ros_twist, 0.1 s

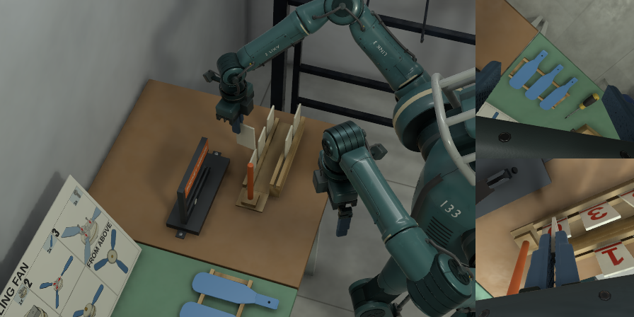R 460 -433 995, -5 5 -100, -66 -75 0, 4. L 352 14 1251, 0 0 -100, 0 100 0, 110. Base. Camera 698 840 2571, -11 -59 -80, -98 20 -1

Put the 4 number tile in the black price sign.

right_twist: {linear: {x: 0.078, y: -0.087, z: -0.071}, angular: {x: 0.07, y: 0.01, z: -1.75}}
right_gripper: {position: 0.000}
left_twist: {linear: {x: 0.000, y: 0.000, z: 0.000}, angular: {x: 0.00, y: 0.00, z: 0.00}}
left_gripper: {position: 0.110}
cmd_vel: {linear: {x: 0.000, y: 0.000}, angular: {z: 0.00}}
